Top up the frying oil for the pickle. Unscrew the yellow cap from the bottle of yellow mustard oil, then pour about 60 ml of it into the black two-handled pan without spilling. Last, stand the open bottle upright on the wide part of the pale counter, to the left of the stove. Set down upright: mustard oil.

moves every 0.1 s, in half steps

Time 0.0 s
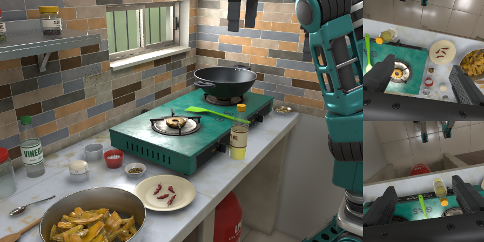C523 R604555518500600500443500418094e663521557 L540528484500600500443500418094e569509426

hold
Re491508508
Re476518521
Re467526530
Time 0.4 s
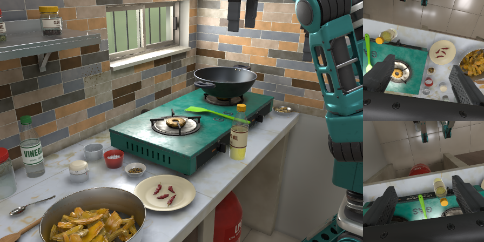C523 R604555518500600500443500418094e661523559 L540528484500600500443500418094e569509427

Re463528529
Re462530527
Re460530524
Re459530520
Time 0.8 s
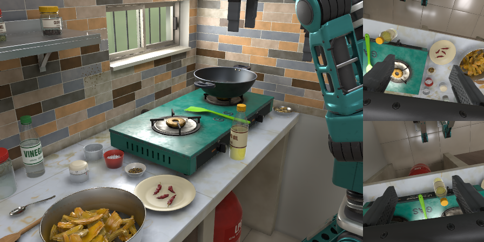C523 R604555518500600500443500418094e652529566 L540528484500600500443500418094e569509426

R498504501498500501492e467530519 L500500500500500500462
R496514502493502503500e493524518
R492528501483506505500e515528524
R485546505471512508500e529548537
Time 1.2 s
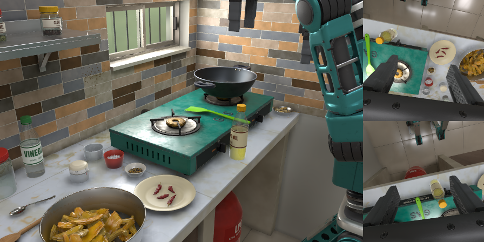C523 R603559518497600491440491420086e650535570 L540528484500600500443500418080e569509426

R480562509459516511500e543570549
R478570510449522513500
R478570510442526512500
R480566513440530508500
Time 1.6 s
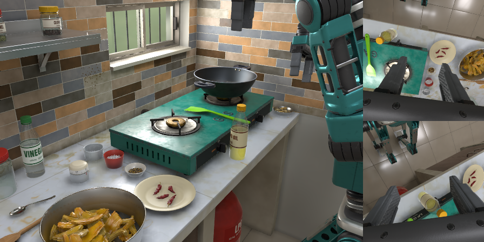C523 R598575520483588455430457443086e662554581 L540528484500600500443500418056e569509426

R479564518441534504500 L501500502
R480564520442534501500 L505504515
R478566520443534499500 L510510533e491508524
R476570521443536499500 L516522558e479516537
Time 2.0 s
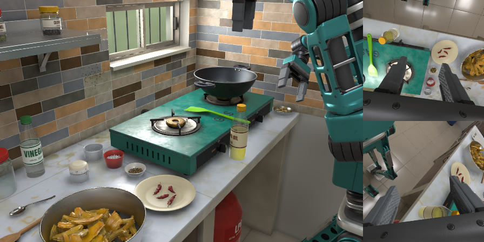C523 R593589524467560427421440487086e679572583 L542530489500600500443500418056e569510429

R473570518444536500500 L521538578e471524549
R471570515444536502500 L523556588e471526554
R468568512446538506500 L524568590
R466566512449542509500 L524578586
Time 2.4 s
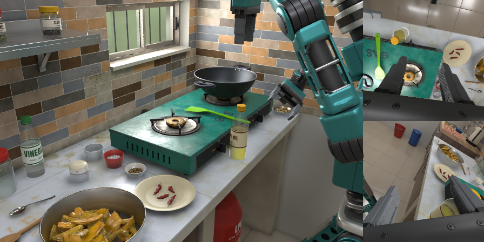C523 R588603527447530421424442529086e690581579 L546541506500600500443500418056e564515441

R469560514456544510500 L522580576
R474546511469538509500 L515568555
R482532508479530507500 L510552537
R485526506483526505500 L509546531e502510521
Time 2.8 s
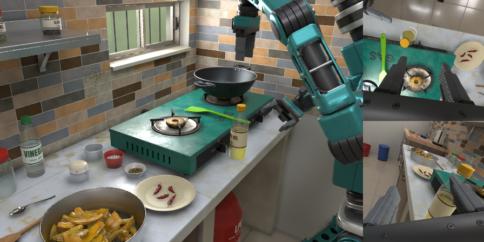C523 R582614530423505437443450565086e692585578 L550557520500600500443500418056e563519449

R485524506483526505500 L509544531e504508520
R489518500488518503500e502530495 L507534521
R492510497494510502500e507538491 L502520510
R496506500496508502500e514536487 L502512506
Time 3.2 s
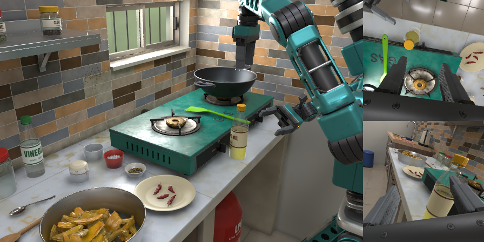C523 R580618530416499446452454575086e693592577 L552563524500600500443500418056e563521452

R498506505496510502500e517534484 L501512508
R498506505496508502500e515532485 L501514508
R498506501496506502500 L502514506
R496506502496508500500e512528486 L502514506
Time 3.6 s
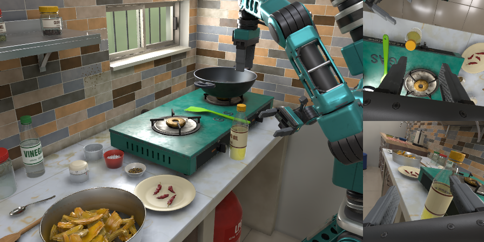C523 R579619531413497451457456579086e695598574 L552566525500600500443500418056e563521453

R497504503494510501500 L501514506
R497506503496508502500e513530484 L501514506
R496506502496508502500 L503514507
R496506502496508500500 L503512507
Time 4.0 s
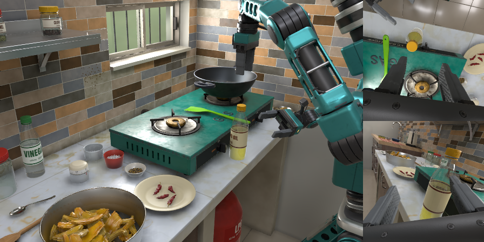C523 R578620531410495457463458583086e698605570 L552569527500600500443500418056e562522454

R497506503496508500500 L503512507
R496506502496508502500 L501514506
R496506502496508502500 L501514506
R498506501496508502500 L502514506
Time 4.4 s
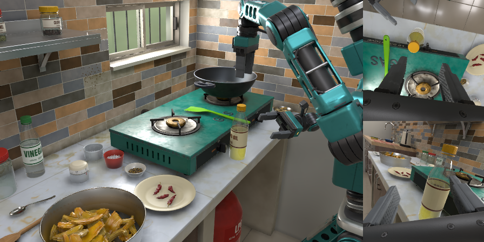C523 R578622532407492464469461587086e699610567 L553573528500600500443500418056e562523455

R494510501490518502500 L503532512
R487518501483534501500 L506562524e482526519
R486522504476546500500 L507582527
R489518500473552499500 L508580523
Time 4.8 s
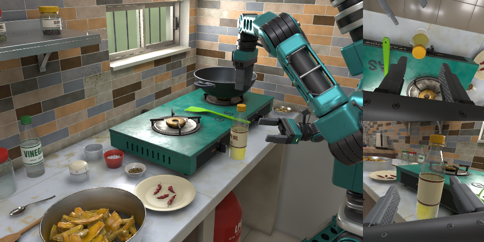C523 R575626532401489491494474596086e703631546 L554587533500600500443500418056e559528459

R492514492472552497500 L507572517
R493508488472550495500e472562301 L503554512
R490504487473542494500e462534331 L501536508
R495500493485524496500e474512411 L501518502
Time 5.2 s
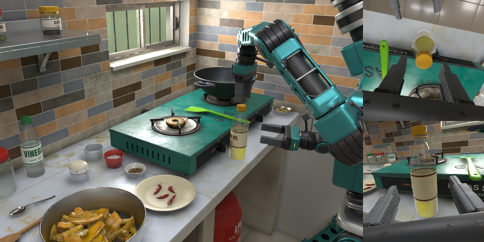C523 R574627530403494525525492596086e698646504 L555597535500600500443500418056e558532462

Re495502493 L500506500
Re504500533
R497498499e504500544
Re504498549
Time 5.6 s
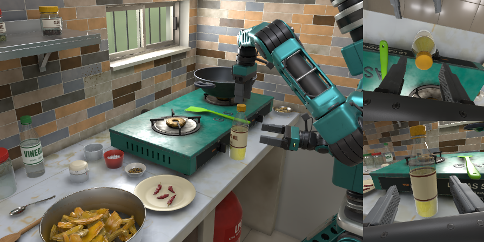C523 R573627530404495527528493596086e698646507 L555597535500600500443500418056e557532462

Re503498553
Re502496560
Re499492568
Re496488576
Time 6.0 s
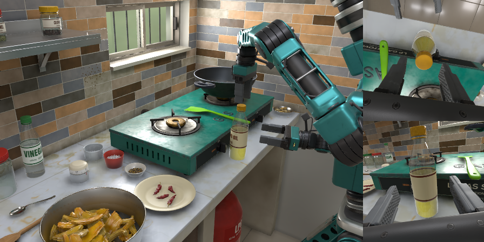C523 R573627530404495527528493596086e698645520 L555597535500600500443500418056e557532462

R496502500493506499500e484498548
R487506495486516497500
R483510492485518496500
R486510497492510497500
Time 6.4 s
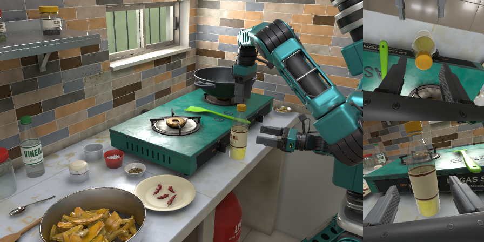C523 R571628529407499536536500593086e693647521 L555597535500600500443500418056e557532462

R490508502
R494504502
hold
hold
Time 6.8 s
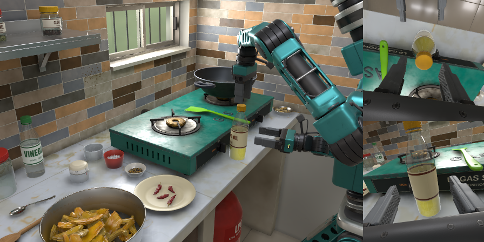C523 R570629529407500537537500593086e691648520 L555597535500600500443500418056e557532462

R493502503
R479504507
R462504512
R449506518
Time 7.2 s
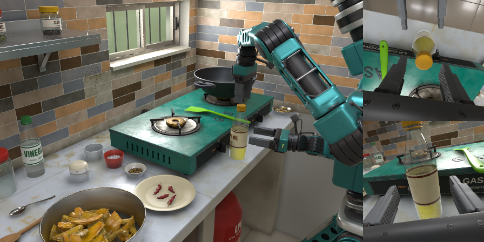C523 R564630531407500537537500593086e686650522 L555597535500600500443500418056e557532462

R442506521
R440504522
R446502521
R455502517
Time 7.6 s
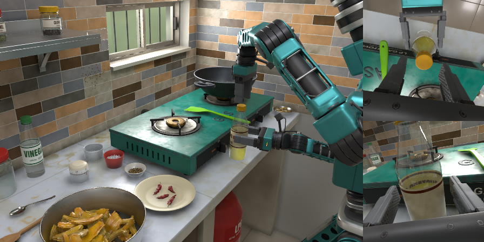C523 R551631536407500537537500593086e673653526 L555597535500600500443500418056e557532462

R470502511
R483500505
R493500503
hold
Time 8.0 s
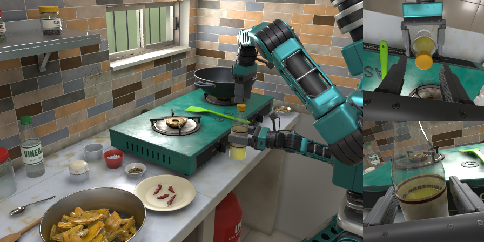C523 R548631538407500537537500593086e668653528 L555597535500600500443500418056e557532462

hold
R500500500500500500497
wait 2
R500500500500500500497
hold
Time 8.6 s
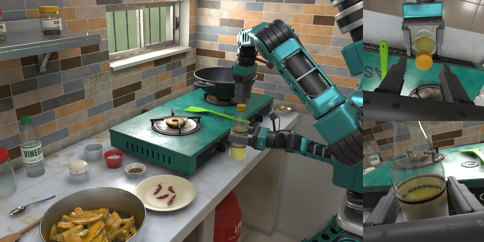C523 R548631538407500537537500593080e668653528 L555597535500600500443500418056e557532462

R500500500500500500497
hold
R500500500500500500497
hold
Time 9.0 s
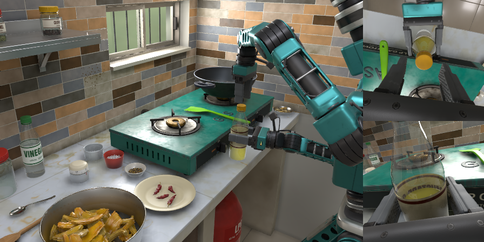C523 R548631538407500537537500593074e668653528 L555597535500600500443500418056e557532462

R502500499500500500497
hold
R500500500500500500497
hold
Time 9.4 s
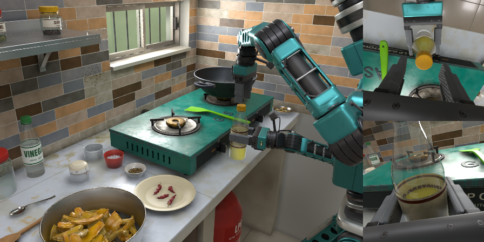C523 R548631537407500537537500593068e669653528 L555597535500600500443500418056e557532462

R500500500500500500497
hold
R500500500500500500497
hold
